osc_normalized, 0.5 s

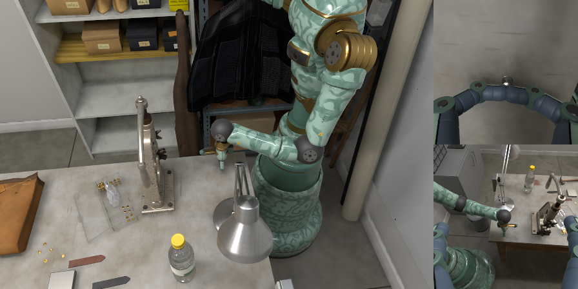R 358 -90 562, 0 87 -50, 100 2 5, 83, tips 0 -50 96, 0 49 97. L 350 151 5, 1 0 -100, -9 -100 0, 0, tips 0 4 82, 0 -3 83. Camera 489 750 832, -13 -64 -76, -98 20 1

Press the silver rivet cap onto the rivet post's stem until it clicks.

[0.003, 0.002, -0.001, 0.000, 0.000, 0.000, -1.00, 0.000, 0.000, 0.000, 0.000, 0.000, 0.000, 0.010, -0.002, 0.048, 0.000, 0.000, 0.000, 0.99, 0.000, 0.000, 0.000, 0.000, 0.000, 0.000]
